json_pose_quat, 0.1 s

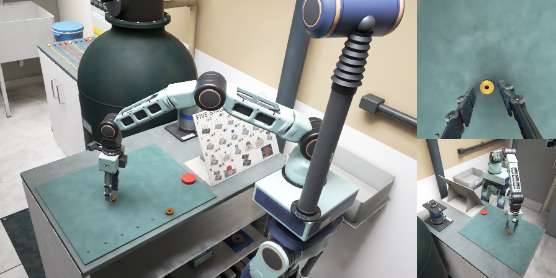R 495 471 56, 5 4 -100, 67 -74 0, 48. Base. Camera -464 911 974, 61 -57 -55, -64 -76 8
{"arm": {"position": [0.495, 0.471, 0.056], "rotation": [0.012, -0.932, -0.360, -0.030], "gripper": 0.048}, "base": [0.000, 0.000, 0.000]}

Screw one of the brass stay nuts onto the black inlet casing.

{"arm": {"position": [0.496, 0.472, 0.038], "rotation": [0.013, -0.932, -0.360, -0.031]}}
